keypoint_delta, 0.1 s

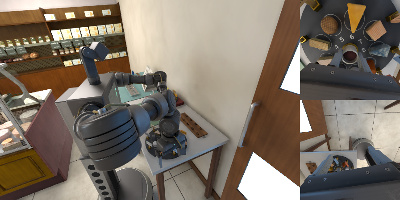R 44 525 393, 0 100 0, -84 0 -54, 110. L 46 765 746, 0 100 0, 4 0 -100, 44. Base. Camera 1667, -5 50 87, 100 9 0

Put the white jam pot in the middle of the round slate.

R500500500500500501500500500 L500505500500500506501501494 B500500500
